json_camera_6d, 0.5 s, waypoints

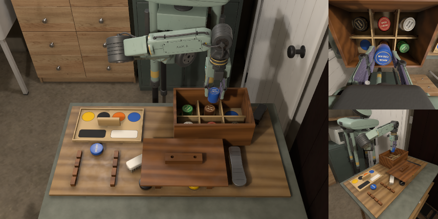R 189 -66 1329, 0 69 72, -100 -1 0, 42. Base. Camera 1097, -1 -69 -72
{"arm": {"position": [0.189, -0.066, 1.329], "rotation": [-0.006, 0.723, -0.691, -1.000, -0.005, 0.004], "gripper": 0.042}, "base": [0.000, 0.000, 0.000]}

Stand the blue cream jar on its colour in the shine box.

{"arm": {"position": [0.274, -0.050, 1.379], "rotation": [-0.006, 0.724, -0.690, -1.000, 0.001, 0.009], "gripper": 0.033}, "base": [0.000, 0.000, 0.000]}
